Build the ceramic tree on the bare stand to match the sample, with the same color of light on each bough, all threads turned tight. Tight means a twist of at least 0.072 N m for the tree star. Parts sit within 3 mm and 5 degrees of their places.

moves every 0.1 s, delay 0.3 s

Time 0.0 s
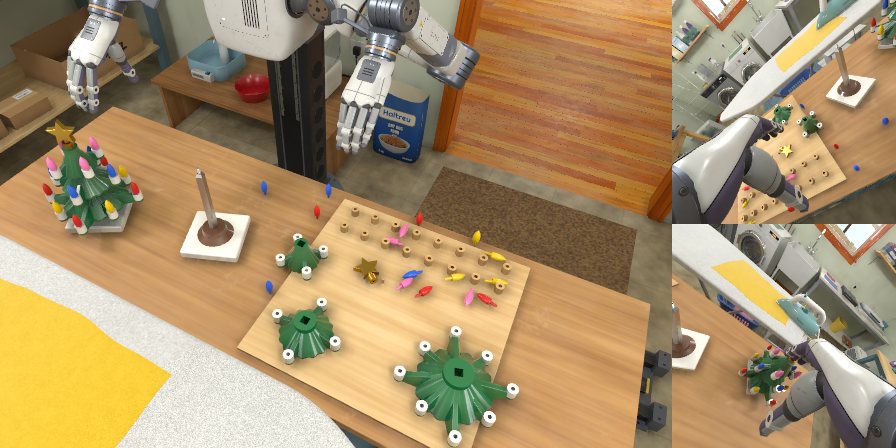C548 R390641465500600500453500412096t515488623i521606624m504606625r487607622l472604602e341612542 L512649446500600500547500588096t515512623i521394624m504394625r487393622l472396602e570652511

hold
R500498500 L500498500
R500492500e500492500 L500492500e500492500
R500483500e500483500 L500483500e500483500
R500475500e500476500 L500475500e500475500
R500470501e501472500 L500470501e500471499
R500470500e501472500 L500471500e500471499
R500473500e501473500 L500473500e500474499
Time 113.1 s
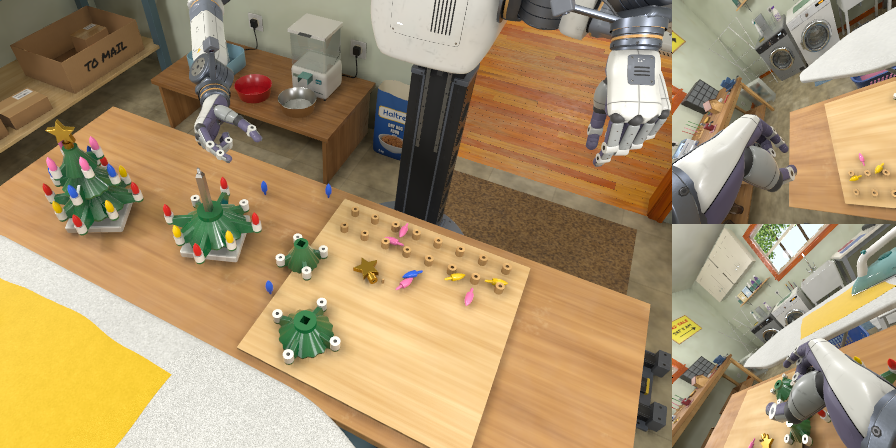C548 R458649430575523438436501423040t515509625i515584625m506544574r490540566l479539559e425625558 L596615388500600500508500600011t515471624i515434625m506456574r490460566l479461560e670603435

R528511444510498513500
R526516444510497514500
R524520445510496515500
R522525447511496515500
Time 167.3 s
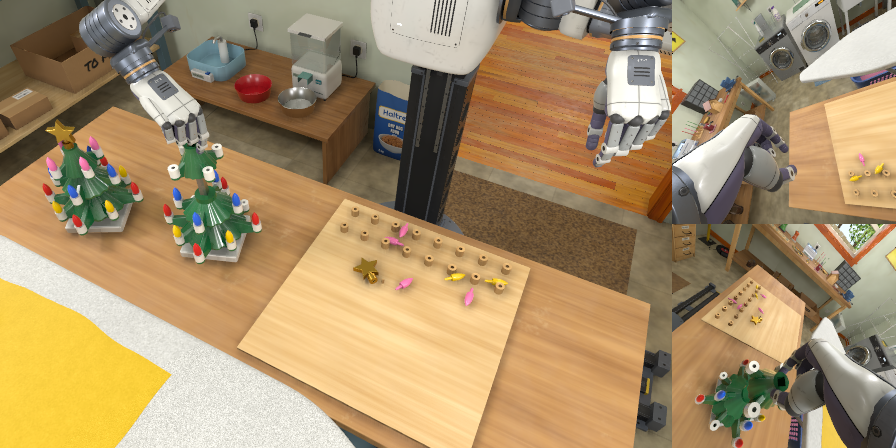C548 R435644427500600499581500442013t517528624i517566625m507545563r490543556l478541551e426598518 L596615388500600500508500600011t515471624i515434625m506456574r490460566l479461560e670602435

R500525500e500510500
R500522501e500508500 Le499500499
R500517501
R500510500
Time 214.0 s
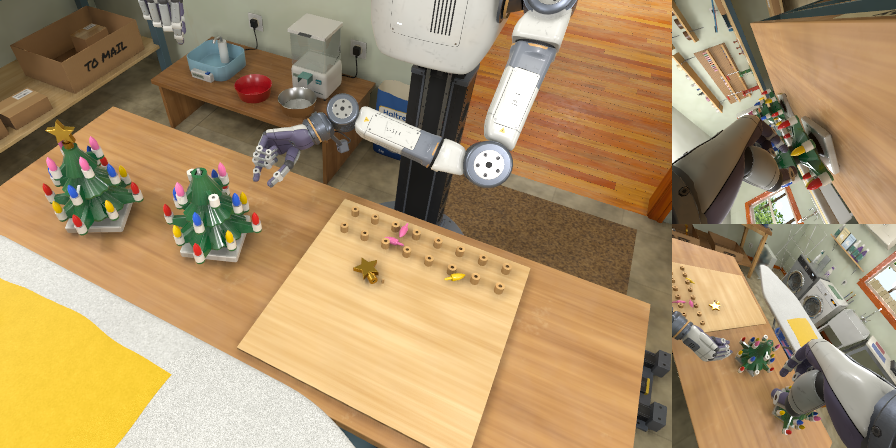C548 R427616476500600500512500401011t515529624i515566625m507544575r490540566l479539560e426607571 L465684447456540420585488448013t515473625i515434626m506456574r490460566l479461560e580672445

L550499490505506479500
L550500489506505479500
L550501488506505479500
L550502488505505479500
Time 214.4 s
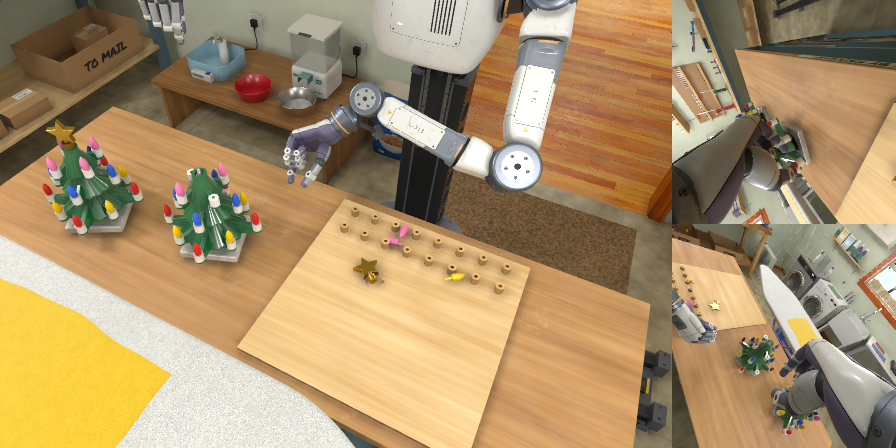C548 R427616476500600500512500401011t515529624i515566625m507544575r490540566l479539560e426607571 L484683445463556426575470441013t515473625i515434626m506456574r490460566l479461560e589664433

L550504487505505479500
L549505487505505479500
L548506487506505479500
L547508487506505479500
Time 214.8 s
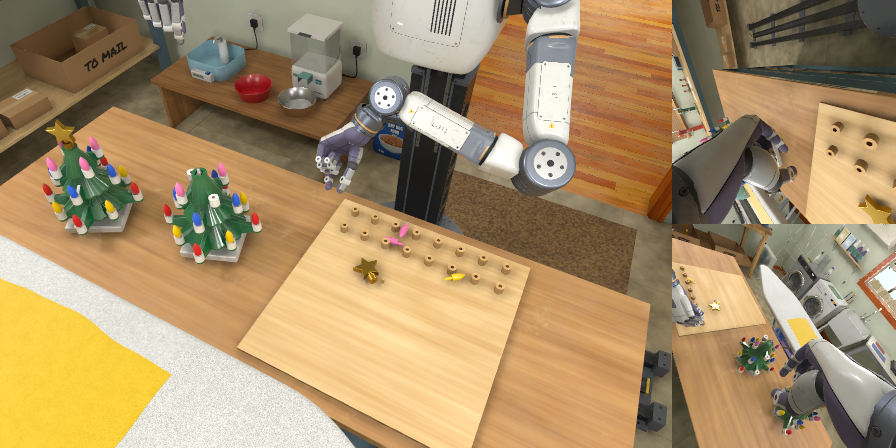C548 R427616476500600500512500401011t515529624i515566625m507544575r490540566l479539560e426607571 L504684441475569432560456433013t515473625i515434626m506456574r490460566l479461560e599657424

L545509487505505479500
L544512487505505479500
L539514489505505480500
L532518490505504480500
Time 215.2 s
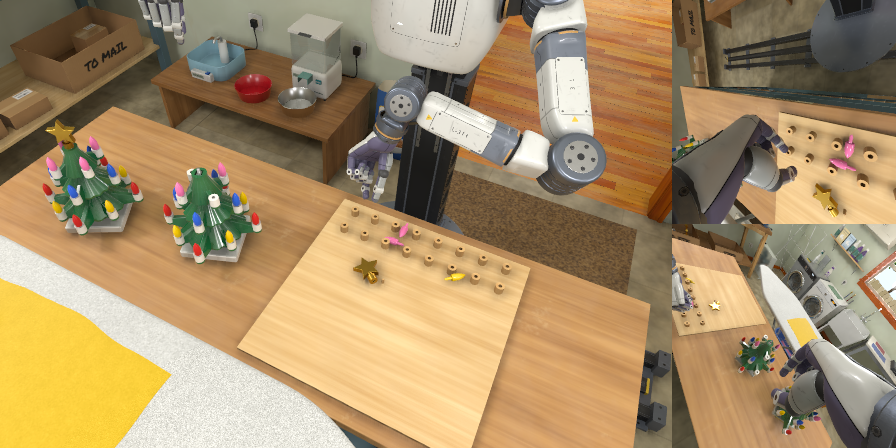C548 R427616476500600500512500401011t515529624i515566625m507544575r490540566l479539560e426607571 L523687437490578439541447426013t515473625i515434626m506456574r490460566l479461560e608650419

L521519493504503484500
L510519496502502490500
L503515500501501496500
hold
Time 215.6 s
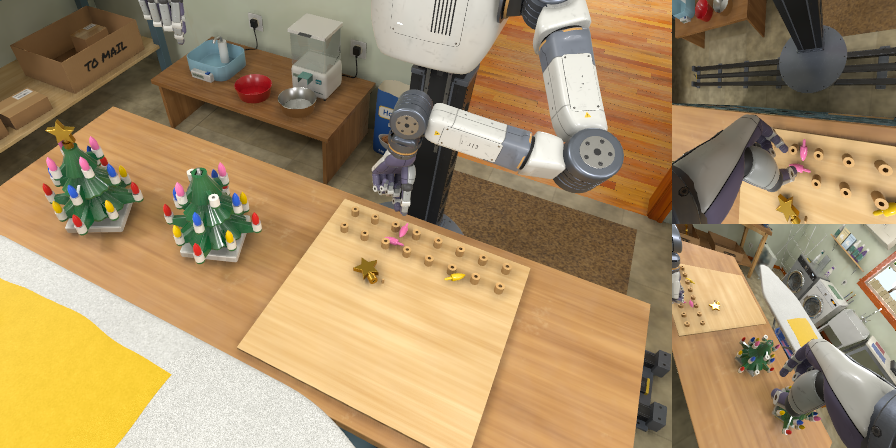C548 R427615476500600500512500401011t515529624i515566625m507544575r490540566l479539560e426607571 L538693433507582444522444420013t515473625i515434626m506456574r490460566l479461560e613646417

hold
L500500500500500500500
hold
L499501500
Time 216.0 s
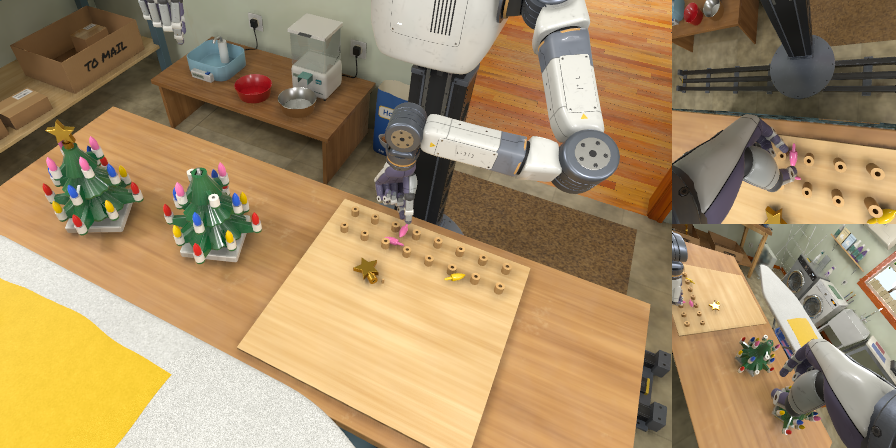C548 R427615476500600500512500401011t515529624i515566625m507544575r490540566l479539560e426607571 L539698432511583445517444419013t515473625i515434626m506456574r490460566l479461560e612648418

L499505499
L498510499
L499513499
L500512500
L502508499500500499500
L504503498
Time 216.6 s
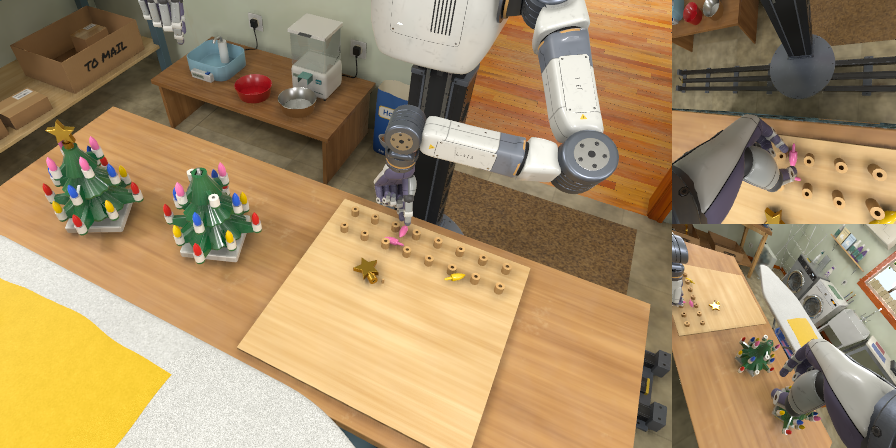C548 R427616476500600500512500401011t515529624i515566625m507544575r490540566l479539560e426607571 L539699432512583445517444419013t515473625i515434626m506456574r490460566l479461560e612648418

L505500497
L506500497
L506500497
L506500497
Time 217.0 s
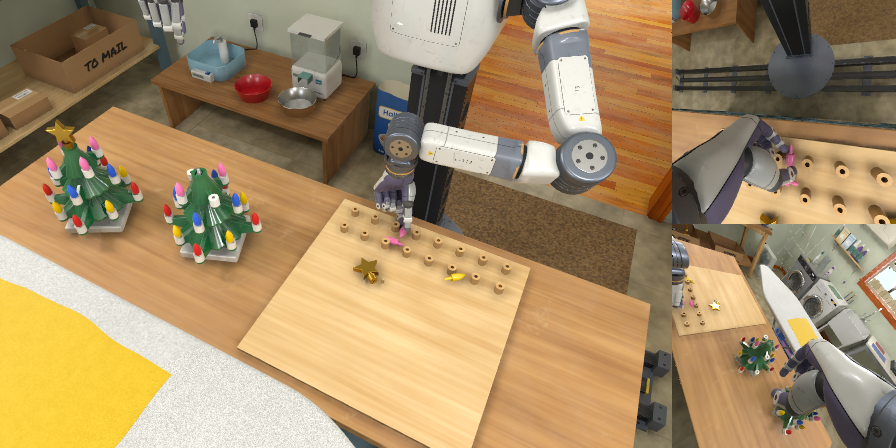C548 R427616476500600500512500401011t515529624i515566625m507544575r490540566l479539560e426607571 L540703432512582445517443419013t515473625i515434626m506456574r490460566l479461560e612649419

L506500497
L506500497
L506500497
L506500497
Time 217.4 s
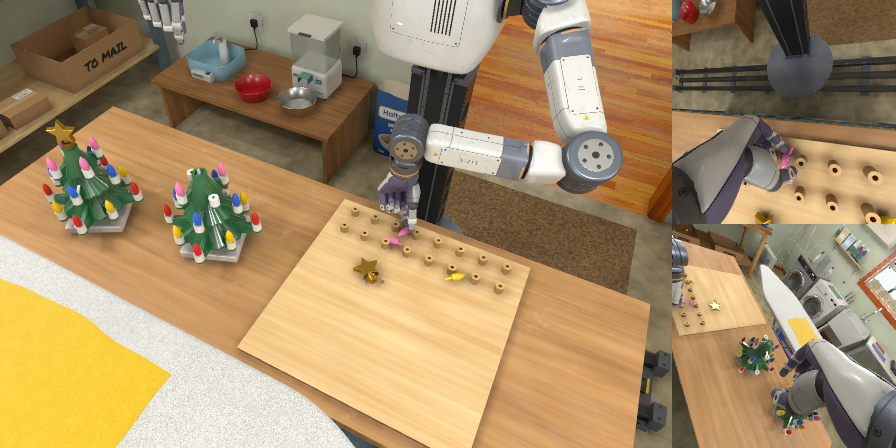C548 R427616476500600500512500401011t515529624i515566625m507544575r490540566l479539560e426607571 L542703431512582445517443419013t515473625i515434626m506456574r490460566l479461560e615649419

L505500498
L504500498
hold
hold
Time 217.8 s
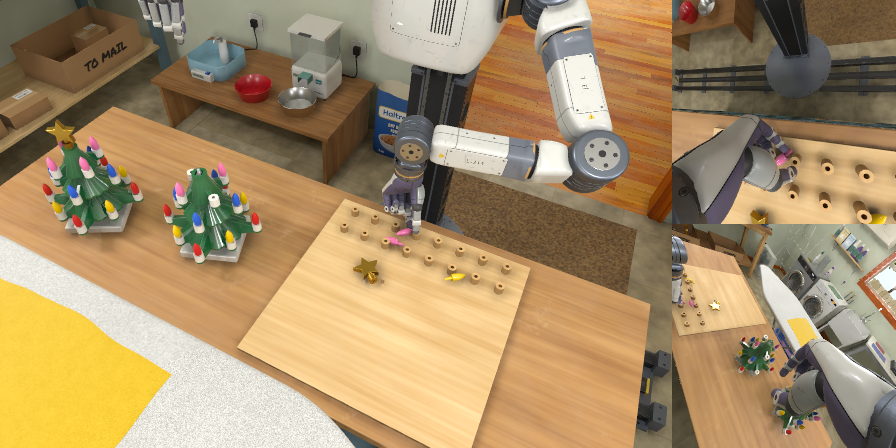C548 R427616476500600500512500401011t515529624i515566625m507544575r490540566l479539560e426607571 L544703429512582445517443419013t515473625i515434626m506456574r490460566l479461560e617648419

L499497500
L499494501
L499488501
L500486500
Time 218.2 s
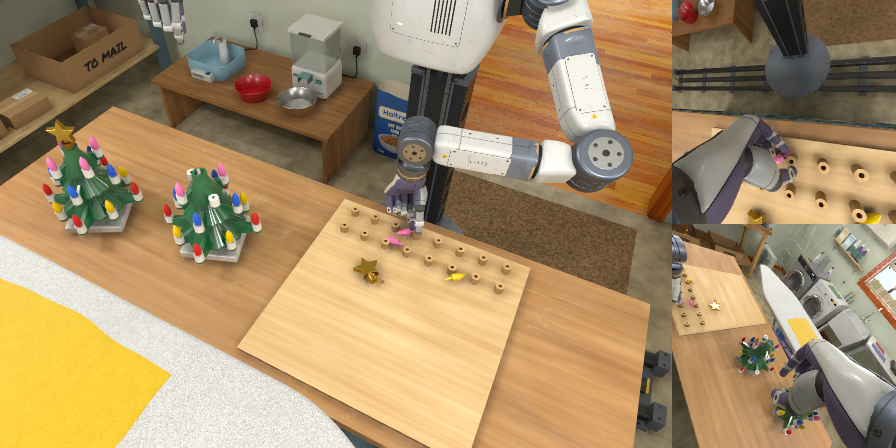C548 R427616476500600500512500401011t515529624i515566625m507544575r490540566l479539560e426607571 L545703429512583445517443419013t515473625i515434626m506456574r490460566l479461560e619648419

L500489499
L500495500
hold
hold
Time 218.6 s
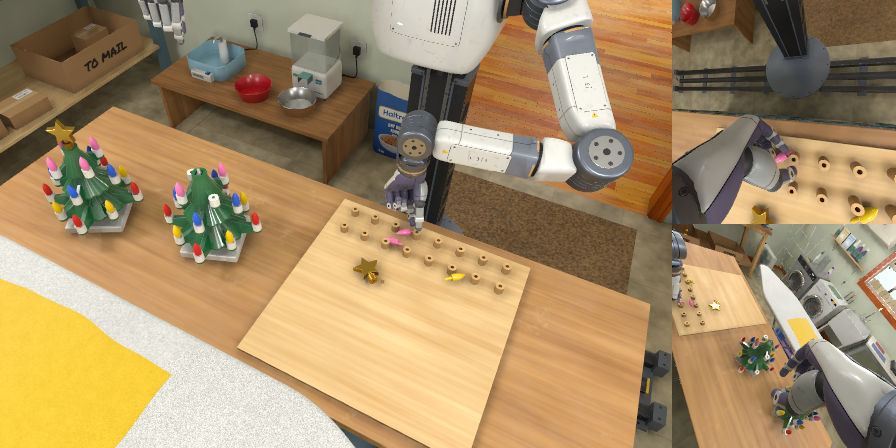C548 R427616476500600500512500401011t515529624i515566625m507544575r490540566l479539560e426607571 L545699429512582445517443419013t515473625i515434626m506456574r490460566l479461560e618647418

hold
L498499499506501502500
L497499498513501503500
L496500496518501503500
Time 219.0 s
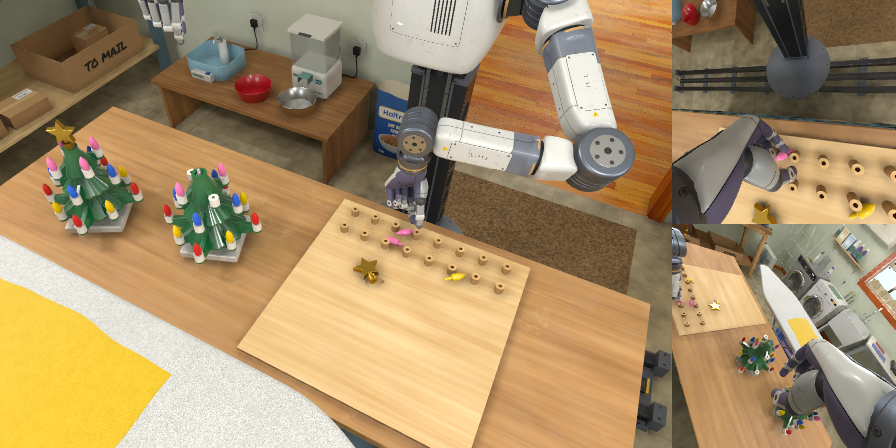C548 R427616476500600500512500401011t515529624i515566625m507544575r490540566l479539560e426607571 L545698429512582445517443419013t515473625i515434626m506456574r490460566l479461560e618646418

L495501496520501503500
L494501496520502504500
L494502497520502504500
L494503497520502504500
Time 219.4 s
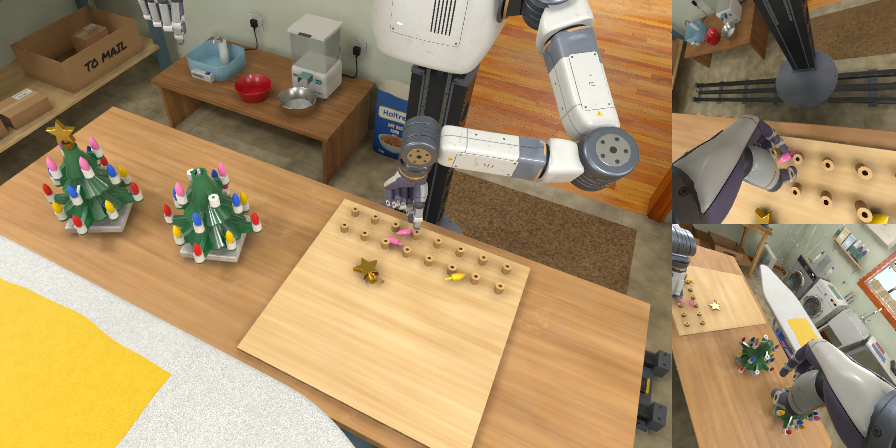C548 R427615476500600500512500401011t515529624i515566625m507544575r490540566l479539560e426607571 L544698429509591459517458411013t515473625i515434626m506456574r490460566l479461560e620646418

L495504497520501504500
L497505497517501504500
L499506498513501503500
L500505499507501501500
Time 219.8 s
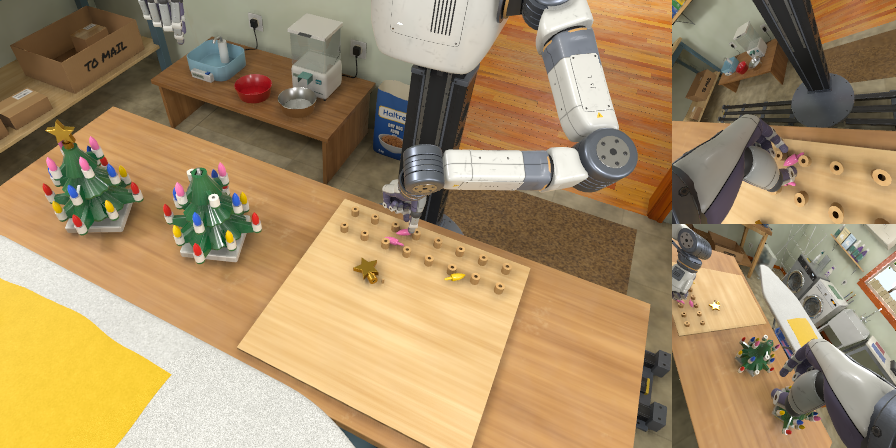C548 R427616476500600500512500401011t515529624i515566625m507544575r490540566l479539560e426607571 L541699429503599485516485403013t515473625i515434626m506456574r490460566l479461560e620648419

hold
hold
hold
L500505500
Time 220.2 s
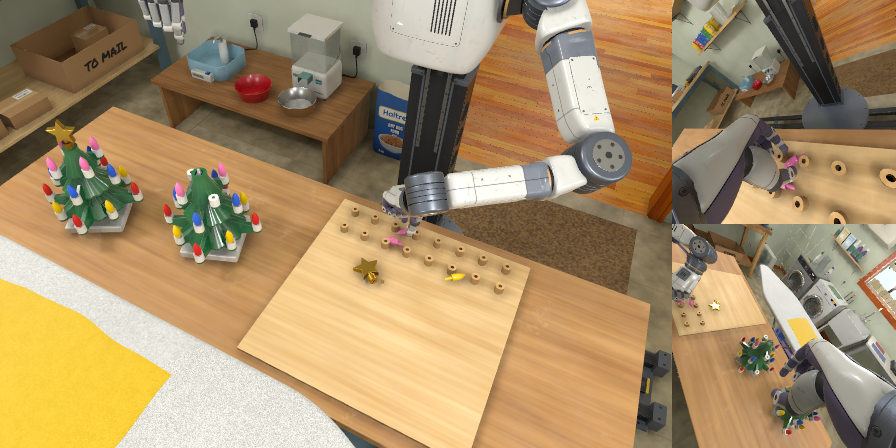C548 R427616476500600500512500401011t515529624i515566625m507544575r490540566l479539560e426607571 L540701429500600500516501401013t515473625i515434626m506456574r490460566l479461560e619650420

L499510500
L499513501
L500512501
L500508500
hold
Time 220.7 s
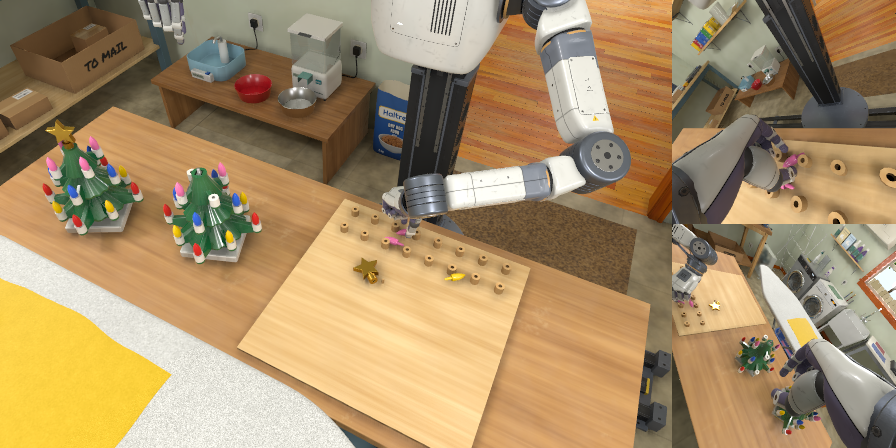C548 R427615476500600500512500401011t515529624i515566625m507544575r490540566l479539560e426607571 L540703428500600500516500401013t515473625i515434626m506456574r490460566l479461560e619651420

L500501499499500500500
Lt500499499
hold
Lt500494500i501506500
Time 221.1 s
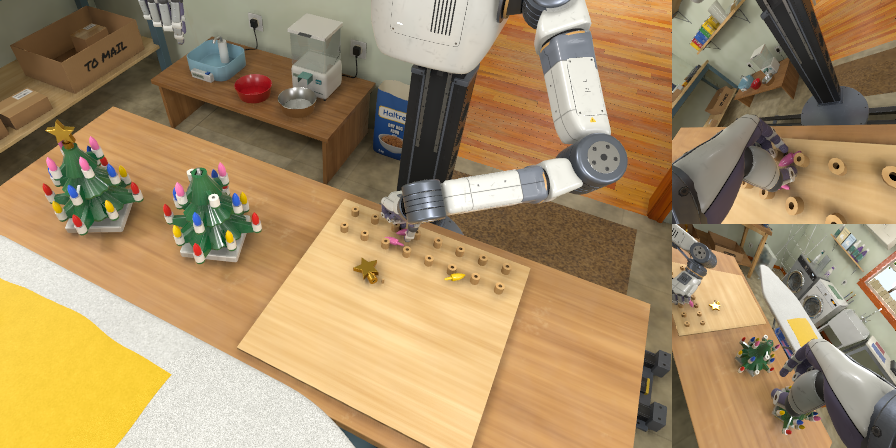C548 R427615476500600500512500401011t515529624i515566625m507544575r490540566l479539560e426607571 L540705429500600500515500401013t515473625i515434626m506456574r490460566l479461560e618652421

Lt500496500
L501502499t500496500
Lt500493498i501510497
L501502499t502480493i504522491m500501498r500500498l500500498
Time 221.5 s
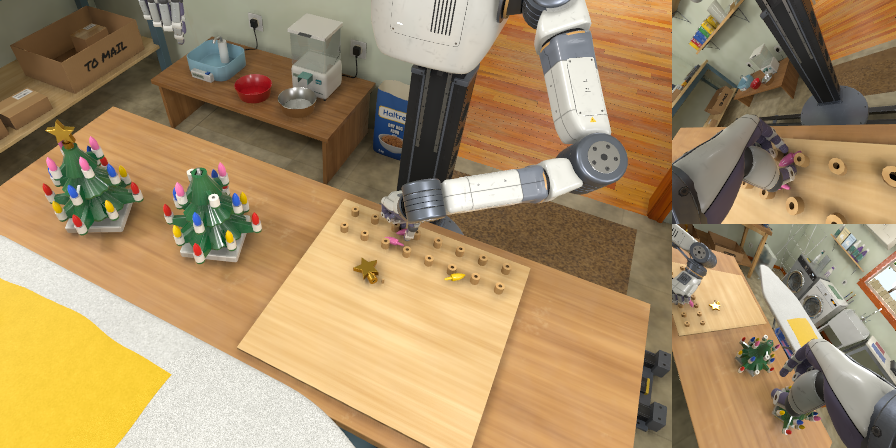C548 R427615476500600500512500401011t515529624i515566625m507544575r490540566l479539560e426607571 L540705429500600500515500401009t515470624i515435626m506456574r490460566l479461560e618652421

Lt502477491i504524490m500500497r500500497
Lt502483494i502517494m500500497l501500497
Lt502482493i501519492m500500497r500500497
L501496499t502483494i500518492m500500497r500500497l501500497
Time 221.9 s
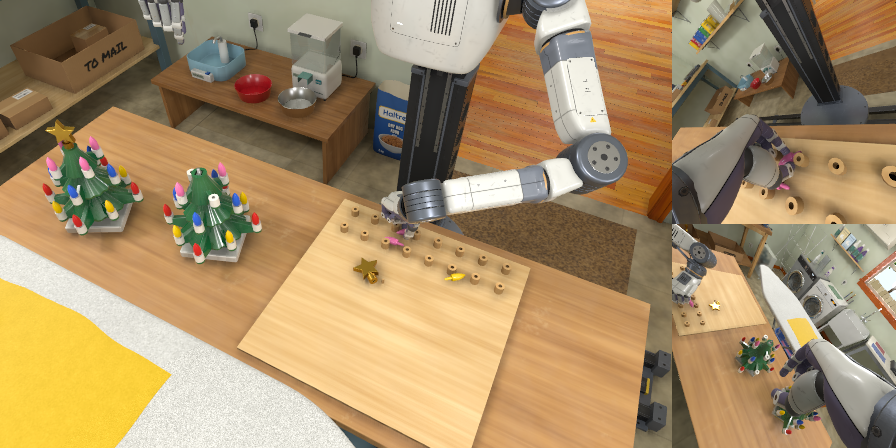C548 R427616476500600500512500401011t515529624i515566625m507544575r490540566l479539560e426607571 L540706429500600500515500401002t515465624i517442625m506456573r490460565l479461559e618652421

L500485499t502485495i502515494m500500497
L498477500498497501500t502488496i502513495m500500497r499500497l500500498
L495477500495492503500t502489497i502511497m500500497l500500498
L491481501492487505500t502491497i502510497m500500497r500499497l500500498
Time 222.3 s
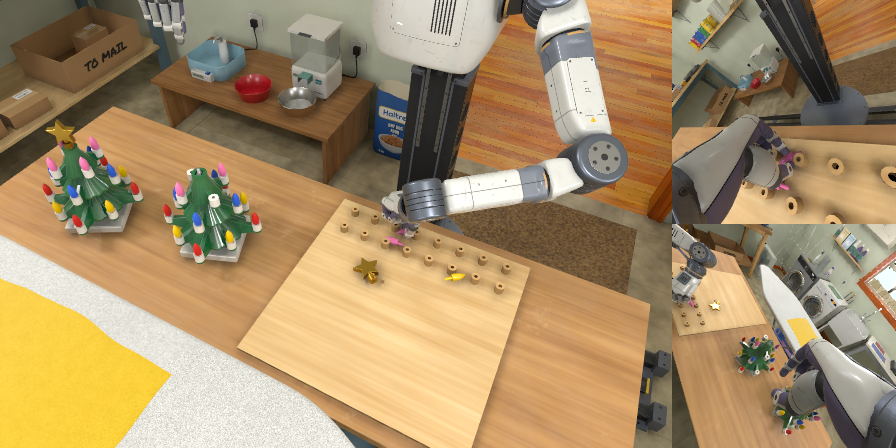C548 R427615476500600500512500401011t515529624i515566625m507544575r490540566l479539560e426607571 L540705429500600500515500401002t515465624i516442625m506456569r491460561l480461555e618652421

L486481500490485506500i501509497m500500497l500499498
L480480500489484507500t501493498i501507498r500499498
L475480499488484508500t501495498i501505498m500499498r499499499l500499499
L473482499488485509500t501495499m500499500r499498499l500499500
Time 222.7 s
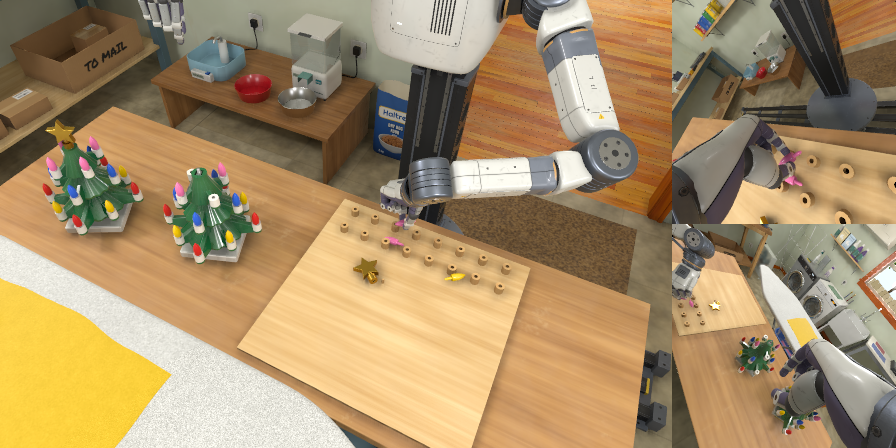C548 R427615476500600500512500401011t515529624i515566625m507544575r490540566l479539560e426607571 L538697428496600492527493404003t515466624i516441625m506456565r490460558l479461553e621649420

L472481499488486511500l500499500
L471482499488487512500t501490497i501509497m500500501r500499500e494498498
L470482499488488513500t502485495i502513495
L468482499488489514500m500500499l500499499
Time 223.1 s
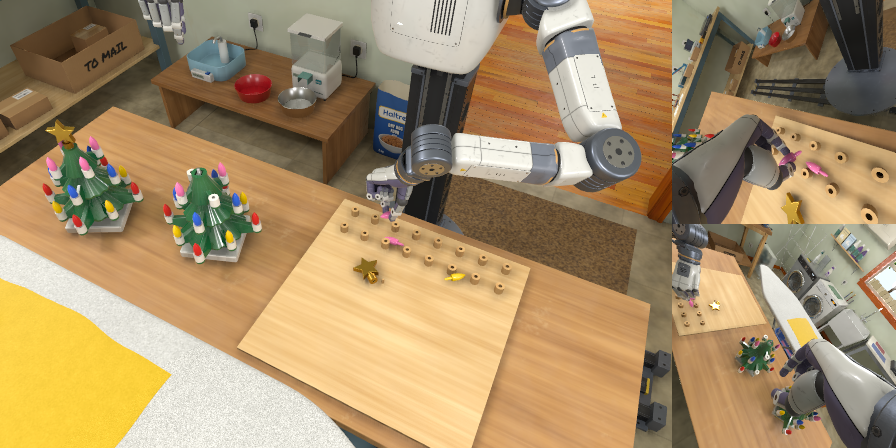C548 R427616476500600500512500401011t515529624i515566625m507544575r490540566l479539560e426607571 L528689427489596475547483414004t516467624i516441625m506455564r490458557l478459552e622648420

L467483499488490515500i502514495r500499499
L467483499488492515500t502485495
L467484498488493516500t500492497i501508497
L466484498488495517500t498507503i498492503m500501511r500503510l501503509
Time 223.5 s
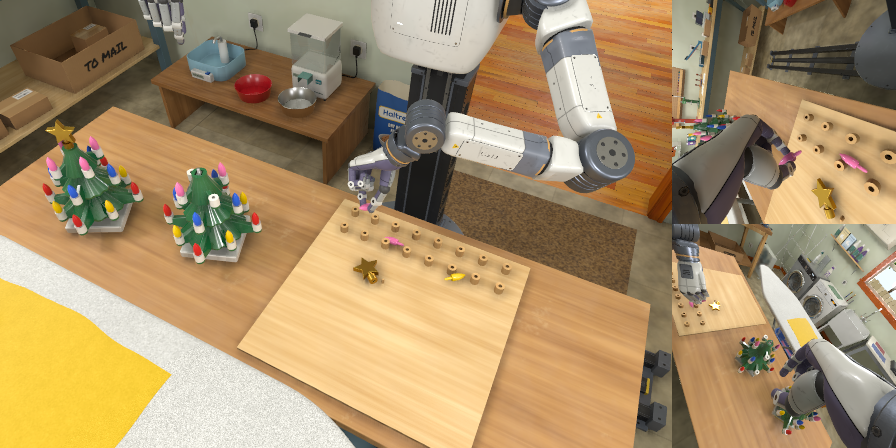C548 R427615476500600500512500401011t515529624i515566625m507544575r490540566l479539560e426607571 L516682426479588458564480426000t516462623i517446623m506455564r490457557l478458551e619648419

L466485498488497518500
L466485498488499519500
L466486497489501519500r500500502l500500502
L468487496490502518500t500501500
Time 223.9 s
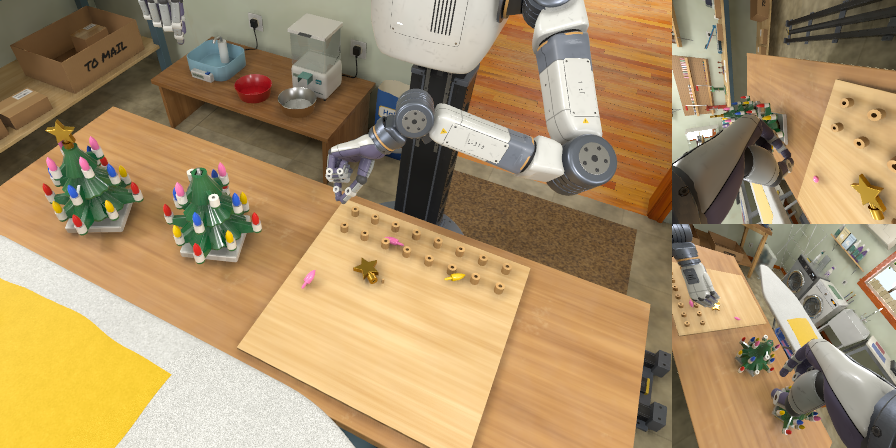C548 R427616476500600500512500401011t515529624i515566625m507544575r490540566l479539560e426607571 L502675425466574443574483434000t516461623i516445624m507456569r490459561l479460556e613652421

L480492498494502511500
L492497499
hold
hold
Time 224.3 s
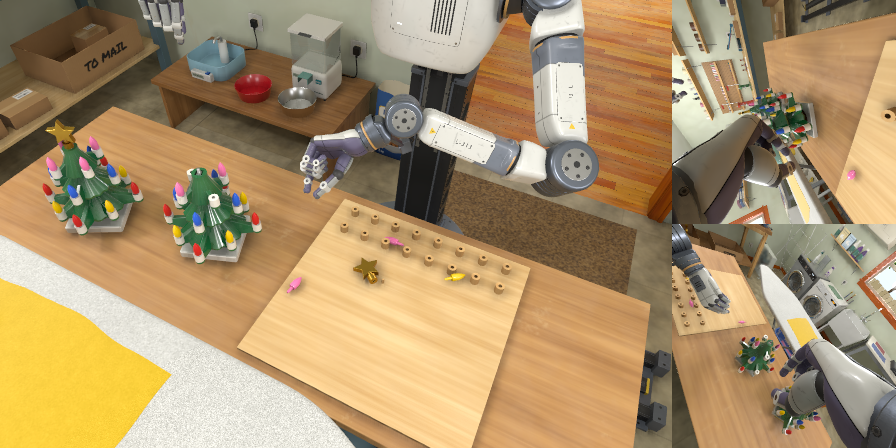C548 R427616476500600500512500401011t515529624i515566625m507544575r490540566l479539560e426607571 L489669423450556434576492435003t515466625i516440626m507456574r490460566l479461560e609657424

L500500500
hold
L502496503t500506500i499494500
L506488508
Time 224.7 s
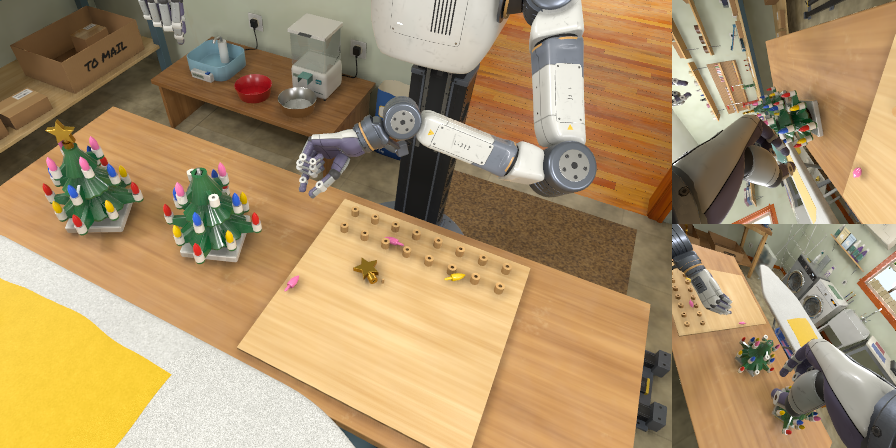C548 R427615476500600500512500401011t515529624i515566625m507544575r490540566l479539560e426607571 L488668423448555434576493435003t515466624i516440626m507456574r490460566l479461560e608658425

L509483511501498500500
L510485509505493501500i500498500
L511493506508487502500
L513500503511484503500
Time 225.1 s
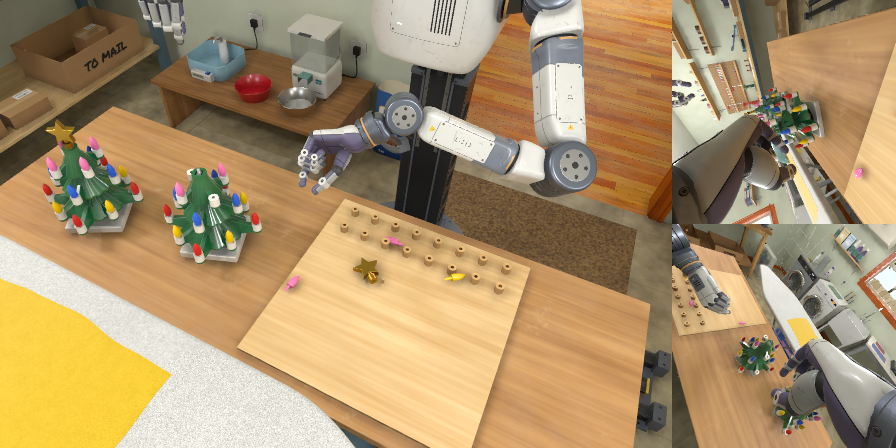C548 R427616476500600500512500401011t515529624i515566625m507544575r490540566l479539560e426607571 L490666425448555434576493435010t515471624i515436626m507456574r490460566l479461560e608658425

L516504501511483503500
L517506500512483503500
L518508499512482502500
L518510498512482502500
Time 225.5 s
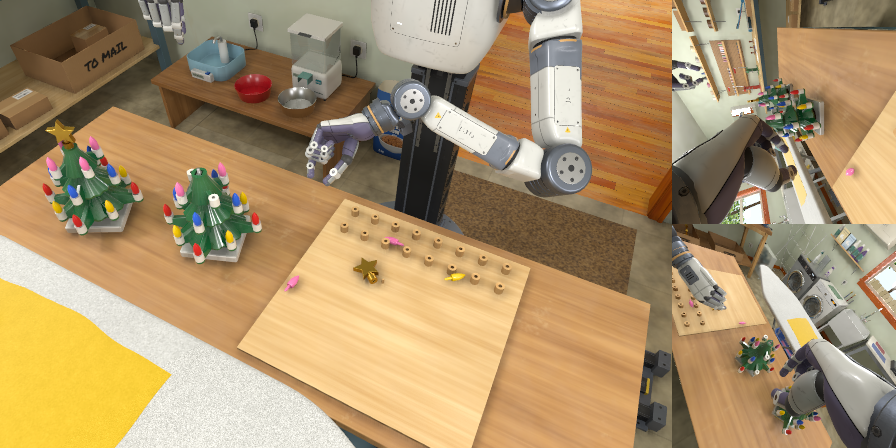C548 R427616476500600500512500401011t515529624i515566625m507544575r490540566l479539560e426607571 L495664427458561433585502448012t515472624i515435626m507456574r490460566l479461560e608662428

L518511497512482502500
L518512497511482503500
L518512497511482503500
L518513497511482503500
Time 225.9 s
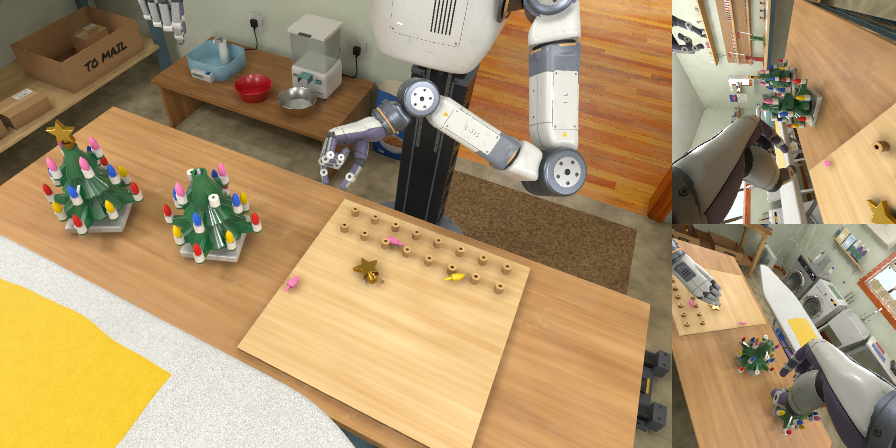C548 R427616476500600500512500401011t515529624i515566625m507544575r490540566l479539560e426607571 L502667427471570435595512470012t515472624i515435626m507456574r490460566l479461560e611668434

L517513496512483503500
L517514496512483502500
L517513496512483502500
L518514496511482502500
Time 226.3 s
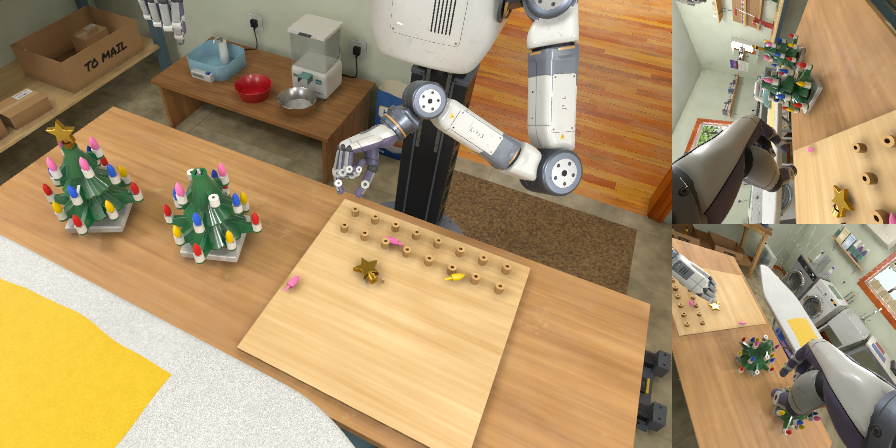C548 R427615476500600500512500401011t515529624i515566625m507544575r490540566l479539560e426607571 L510672426483579441598518496012t515472624i515435626m507456574r490460566l479461560e613674442

L518514495511482503500
L518515495512482503500
L517515495512483503500
L517516495512483502500
